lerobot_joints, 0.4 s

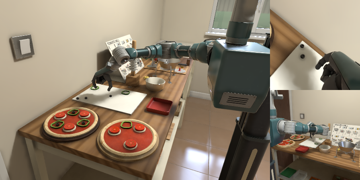R joints 75 46 -79 98 -133 73 -117, 628 -155 71, 0 0 -100, 99 -11 0, 44, tips 15 6 120, 15 87 121, 7 43 74, -10 40 66, -22 39 59. Torso joints 680. Base. Camera 257 728 507, 18 -89 -42, -97 -22 4
{"j1.pos": 75.4, "j2.pos": 45.6, "j3.pos": -79.0, "j4.pos": 98.4, "j5.pos": -132.7, "j6.pos": 73.0, "j7.pos": -117.4, "grip.pos": 45, "thumb_x.pos": 15.4, "thumb_y.pos": 6.5, "thumb_z.pos": 119.9, "index_x.pos": 15.3, "index_y.pos": 87.0, "index_z.pos": 121.4, "middle_x.pos": 6.6, "middle_y.pos": 43.1, "middle_z.pos": 74.3, "ring_x.pos": -10.2, "ring_y.pos": 40.3, "ring_z.pos": 65.8, "little_x.pos": -21.7, "little_y.pos": 39.2, "little_z.pos": 58.9, "t1.pos": 680.2, "forward.pos": 0.0, "left.pos": 0.0, "turn_left.pos": 0.0}

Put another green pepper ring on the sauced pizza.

{"j1.pos": 75.7, "j2.pos": 43.2, "j3.pos": -78.3, "j4.pos": 79.6, "j5.pos": -131.8, "j6.pos": 67.4, "j7.pos": -122.2, "grip.pos": 45, "thumb_x.pos": 15.3, "thumb_y.pos": 6.4, "thumb_z.pos": 119.9, "index_x.pos": 15.3, "index_y.pos": 87.0, "index_z.pos": 121.4, "middle_x.pos": 6.6, "middle_y.pos": 43.1, "middle_z.pos": 73.6, "ring_x.pos": -10.3, "ring_y.pos": 40.4, "ring_z.pos": 65.7, "little_x.pos": -21.6, "little_y.pos": 39.1, "little_z.pos": 58.9, "t1.pos": 680.2, "forward.pos": 0.0, "left.pos": -0.2, "turn_left.pos": 0.0}
